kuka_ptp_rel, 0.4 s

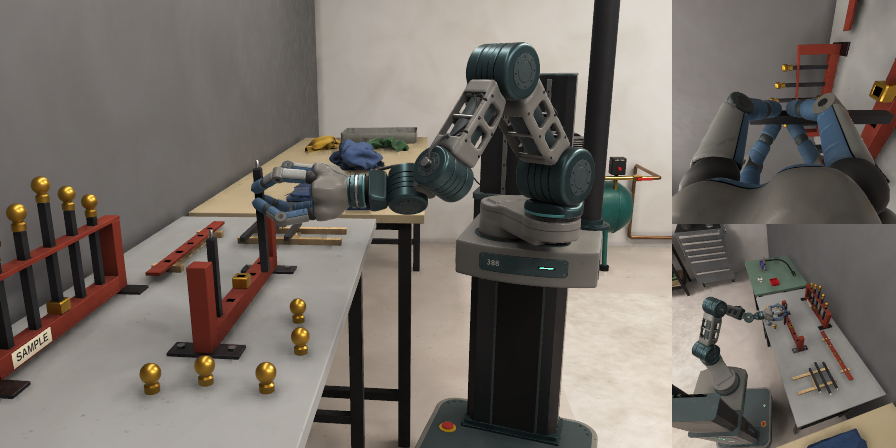R joints -37 66 33 116 60 -36 -86, 520 -373 222, 27 -96 -4, 69 22 -69, 18, tips 0 -18 155, 18 0 157, 0 19 156, -19 0 156. Torso joints 534. Base. Camera 1462 195 452, -88 -40 -26, -40 91 -3

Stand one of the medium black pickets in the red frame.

PTP_REL {A1 6.09, A2 -8.54, A3 9.44, A4 -13.00, A5 0.60, A6 2.78, A7 -2.97}
GRIP(2.8)
SET_index({index_x 0.0, index_y 0.0, index_z -1.0})
SET_middle({middle_x 1.0, middle_y -0.1, middle_z -0.6})
